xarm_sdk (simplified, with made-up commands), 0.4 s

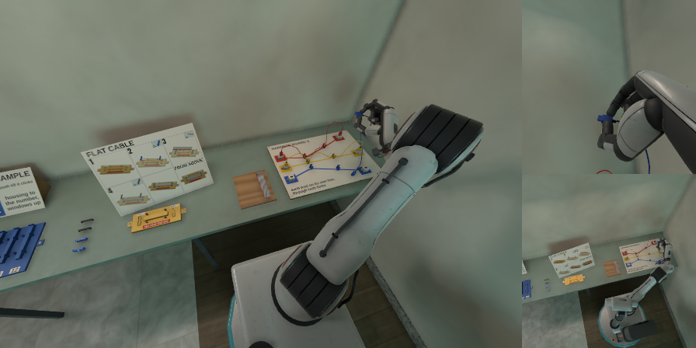R 586 -486 1084, 93 19 -30, 36 -50 79, 2, tips 25 49 154, 26 81 157, 9 64 88, -14 61 79, -31 59 72. Base. Camera 13 133 1580, 59 -18 -78, -29 -96 0
arm.set_servo_cartesian([586.1, -485.8, 1083.6, 110.9, -32.1, 90.0])
arm.set_gripper_position(12)
arm.move_thumb(25.0, 49.5, 154.2)
arm.move_index(25.8, 80.9, 156.7)
arm.move_middle(9.2, 64.5, 88.4)
arm.move_ring(-14.0, 61.3, 79.0)
arm.move_little(-31.5, 59.4, 71.6)
base.move(0.0, 0.0, 0.0)

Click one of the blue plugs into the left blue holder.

arm.set_servo_cartesian([606.2, -565.5, 1154.6, 90.3, -30.0, 82.8])
arm.set_gripper_position(0)
arm.move_thumb(28.0, 73.8, 141.6)
arm.move_index(30.9, 56.8, 141.2)
arm.move_middle(9.2, 64.5, 88.5)
arm.move_ring(-14.3, 61.7, 78.5)
arm.move_little(-31.5, 59.8, 71.7)
base.move(0.0, -0.1, 0.0)
